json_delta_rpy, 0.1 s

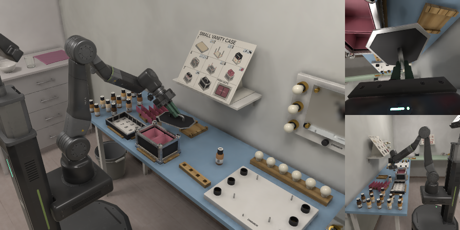R 512 -208 171, 22 -67 -71, 97 22 9, 10. Base. Camera -386 -1127 908, 60 63 -50, 73 -69 0

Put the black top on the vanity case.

{"arm": {"position": {"x": -17.4, "y": -2.0, "z": -0.8}, "rotation": {"roll": 0.0, "pitch": 0.0, "yaw": -3.3}, "grip": 0.00}}
